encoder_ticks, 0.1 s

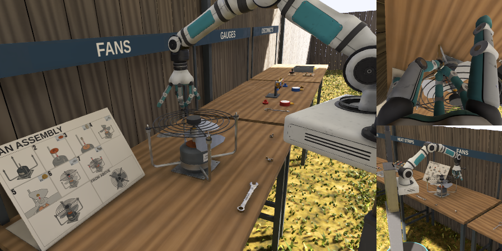R joints -17 46 71 0 63 -157, 692 197 226, 0 0 -100, -99 10 0, 9, tips 0 -13 146, 99 -32 140, 7 10 146, -8 11 146, -99 -32 140. Torso joints 791. Base. Camera -227 779 526, 78 -51 -35, -57 -82 -6
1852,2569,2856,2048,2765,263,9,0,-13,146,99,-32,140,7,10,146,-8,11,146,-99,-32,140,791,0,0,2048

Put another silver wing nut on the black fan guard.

1852,2571,2858,2048,2761,264,0,0,-8,143,99,-33,141,4,5,143,-6,7,144,-101,-32,140,791,0,0,2048
